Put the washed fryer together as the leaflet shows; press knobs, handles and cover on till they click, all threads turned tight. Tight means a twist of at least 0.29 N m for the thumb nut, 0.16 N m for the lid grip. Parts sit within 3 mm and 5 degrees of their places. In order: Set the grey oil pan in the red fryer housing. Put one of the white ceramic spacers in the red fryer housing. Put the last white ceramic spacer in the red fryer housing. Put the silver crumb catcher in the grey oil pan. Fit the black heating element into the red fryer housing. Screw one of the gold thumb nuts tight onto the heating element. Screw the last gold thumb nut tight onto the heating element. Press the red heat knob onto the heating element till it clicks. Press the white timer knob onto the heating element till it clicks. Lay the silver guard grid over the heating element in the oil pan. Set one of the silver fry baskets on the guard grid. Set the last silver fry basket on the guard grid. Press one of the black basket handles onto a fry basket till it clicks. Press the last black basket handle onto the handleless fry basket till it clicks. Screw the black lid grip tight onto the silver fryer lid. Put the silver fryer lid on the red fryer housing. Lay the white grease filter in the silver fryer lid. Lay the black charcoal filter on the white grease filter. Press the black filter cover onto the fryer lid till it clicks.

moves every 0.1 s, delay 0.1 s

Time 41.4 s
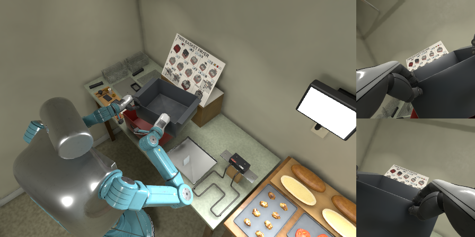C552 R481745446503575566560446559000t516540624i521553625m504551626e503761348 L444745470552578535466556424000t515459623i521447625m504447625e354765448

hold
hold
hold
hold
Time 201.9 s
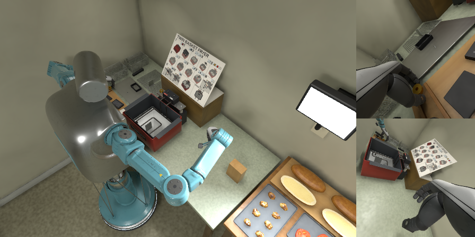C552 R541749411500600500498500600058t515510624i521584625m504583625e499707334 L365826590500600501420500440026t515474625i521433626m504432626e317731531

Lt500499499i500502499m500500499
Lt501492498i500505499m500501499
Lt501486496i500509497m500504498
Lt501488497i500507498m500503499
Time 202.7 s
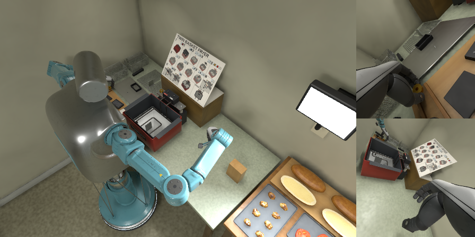C552 R541749411500600500498500600058t515510624i521584625m504583625e499707334 L365826590500600501420500440020t515471624i521436625m504436625e317731531

L499480500m500504499
L500480500
L500484500
L499485500t501485496i499511497m500505499
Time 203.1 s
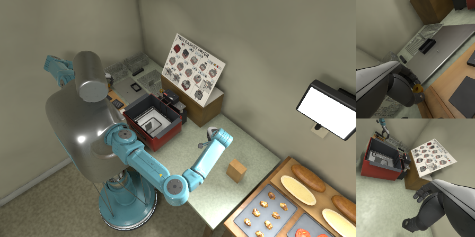C552 R541749411500600500498500600058t515510624i521584625m504583625e499707334 L365819590500600501420500440020t515471624i521436625m504436625e316723532

L499485501t502482495i499512496m500506498e506475510
L501491500i499513496e508480510
Lt501486496i500510497m501504498
L500500499t501485496i500511497
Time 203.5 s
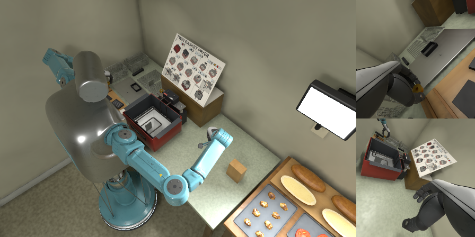C552 R541749411500600500498500600058t515510624i521584625m504583625e499707334 L365814590500600501420500440019t515470624i521436625m503436625e318714536

Lt501486496i500510497
hold
hold
hold
L504497504e497506497
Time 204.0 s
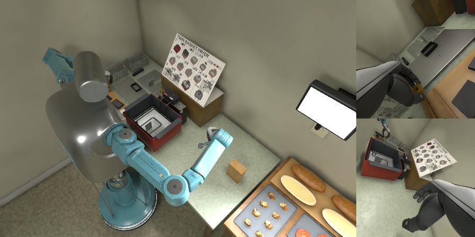C552 R541749411500600500498500600058t515510624i521584625m504583625e499707334 L365814590500600500420500440020t515471624i522436625m504436625e319713536

L507494508e496510495
L511491512
L519488518499500500500
L526483524
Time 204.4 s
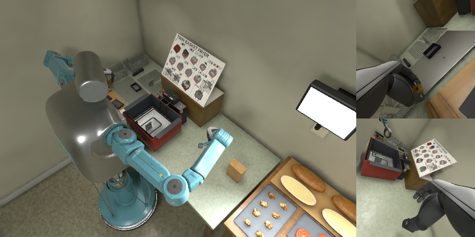C552 R541749411500600500498500600058t515510624i521584625m504583625e499707334 L368811593500600500420500440020t515471624i522436625m504436625e317716535

L535483521500499500500
L543483514500499499500
L544485495500499499500
L539486476
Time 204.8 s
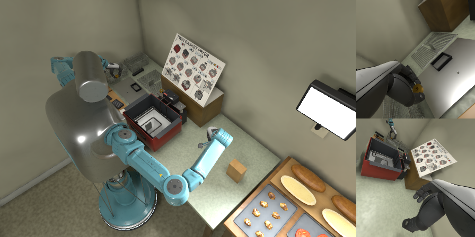C552 R541749411500600500498500600058t515510624i521584625m504583625e499707334 L384804600501600499421500439020t515471624i522436625m504436625e322727536

L532487462500499499500t502485496m500505498
L528487456499499499500t502483495i499512496m500506498
L525488452498499499500t503481494i499513496
L523488452t503480494i499514496
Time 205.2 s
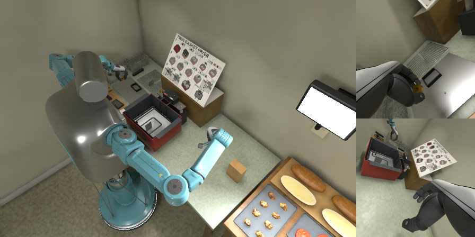C552 R541749411500600500498500600058t515510624i521584625m504583625e499707334 L397799584501600498421500438019t515471624i522436625m504436625e321722536

L522489452499499499500m500506498
L522491452499499499500
L522496451499499499500
L520500453499499499500
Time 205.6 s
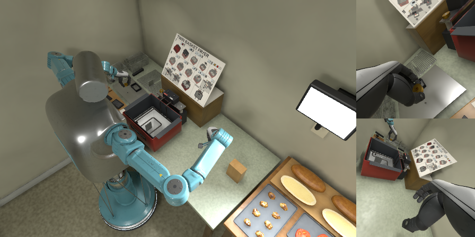C552 R541749411500600500498500600058t515510624i521584625m504583625e499707334 L407795563502600498422500437019t516470624i522436626m504436625e320719536

L514501468
L506500487499500500500
Lt501483494i498513495
L500500501499500500500t501487496i498510497m501504498
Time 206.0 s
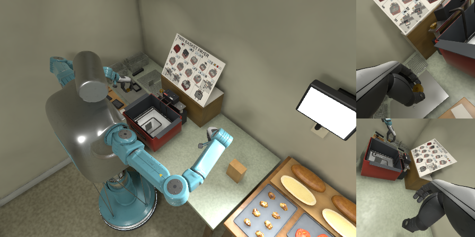C552 R541749411500600500498500600058t515510624i521584625m504583625e499707334 L411795552503600497423500437019t516470624i522436626m504436625e321726535

hold
hold
B499503494
B498508483
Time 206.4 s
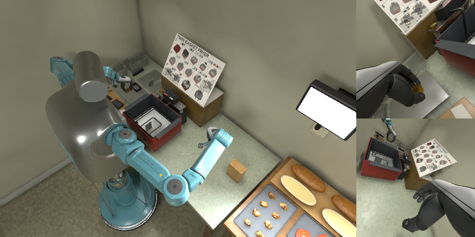C552 R541749411500600500498500600058t515510624i521584625m504583625e499707334 L412795552503600496423500437020t515471624i521436625m504436625e321726535

B496515468
B495522455
B494527444
B493531436
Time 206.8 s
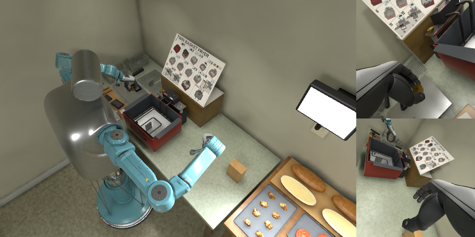C552 R533749400500600501509499600058t515510624i521584625m504583625e486707328 L419795554502600496416500445020t515471624i521436625m504436625e326726545

B493534430
B493535428
B493534429
L500500500 B493532433
